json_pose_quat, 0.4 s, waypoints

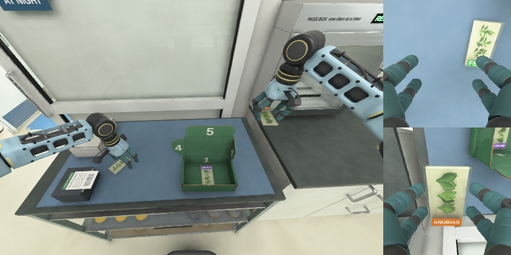R 529 -274 1196, 5 0 -100, -1 100 0, 54, tips 19 -35 131, 19 36 131, -19 35 131, -19 -36 131. L 480 294 978, 4 -3 -100, 48 88 -1, 73, tips 18 44 131, 19 -45 131, -19 -45 131, -19 45 131. Base. Head 0 45. Camera 136 0 1523, 71 0 -71, 0 -100 0
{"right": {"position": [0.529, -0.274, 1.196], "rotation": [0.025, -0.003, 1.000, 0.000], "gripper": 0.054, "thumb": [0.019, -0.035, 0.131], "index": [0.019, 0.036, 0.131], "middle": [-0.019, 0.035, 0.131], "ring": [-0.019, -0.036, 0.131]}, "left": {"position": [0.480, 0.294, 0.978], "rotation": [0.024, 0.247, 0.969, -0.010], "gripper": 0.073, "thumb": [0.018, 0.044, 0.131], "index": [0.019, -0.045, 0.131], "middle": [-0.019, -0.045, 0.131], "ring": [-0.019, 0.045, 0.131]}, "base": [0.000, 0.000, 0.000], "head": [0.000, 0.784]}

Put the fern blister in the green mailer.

{"right": {"position": [0.530, -0.273, 1.197], "gripper": 0.040, "thumb": [0.019, -0.032, 0.130], "index": [0.019, 0.029, 0.130], "middle": [-0.019, 0.029, 0.130], "ring": [-0.019, -0.029, 0.130]}, "left": {"position": [0.499, 0.363, 0.951], "rotation": [0.026, 0.285, 0.958, -0.007], "gripper": 0.074, "thumb": [0.018, 0.045, 0.131], "middle": [-0.019, -0.044, 0.131]}, "head": [0.000, 0.783]}
